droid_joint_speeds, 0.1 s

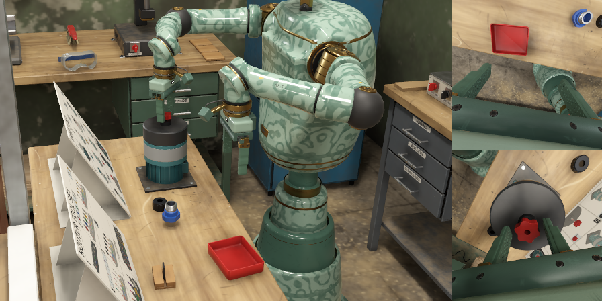R joints 94 15 -88 90 126 -112 -30, 457 -25 214, -1 0 -100, 63 78 -1, 52. L joints 111 79 -99 119 136 -118 79, 372 382 263, 0 0 -100, 0 -100 0, 110. Torso joints 399. Base. Camera 822 1706 979, -27 -85 -45, -96 29 4

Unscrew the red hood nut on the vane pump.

[0.27, -0.02, -0.38, -0.01, 0.05, 0.43, 1.83, 0.53, 0.00, 0.00, 0.00, 0.00, 0.00, 0.00, 0.00, 0.00, 0.000, 0.000, 0.000, 0.00]
